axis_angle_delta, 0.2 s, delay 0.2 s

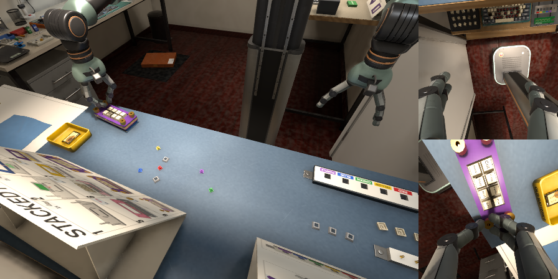R 363 -472 49, 0 0 -100, 91 -41 0, 5, tips 0 -14 145, 12 9 146, -12 9 146. L 172 263 62, -1 -1 -100, -13 -99 1, 126, tips 0 75 145, 12 -74 147, -12 -74 147. Base. Camera 749 74 471, -61 -27 -75, -37 93 -3

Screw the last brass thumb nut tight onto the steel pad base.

right position: 0.0 0.0 -0.1; rotation: 0.00 -0.01 -1.00 54.1; gripper: 0.0; thumb: 0.0 1.5 -0.7; index: 0.0 -1.1 -0.4; middle: 0.0 -0.9 -0.4
left position: 0.0 0.0 0.0
base: 0.0 0.0 0.0
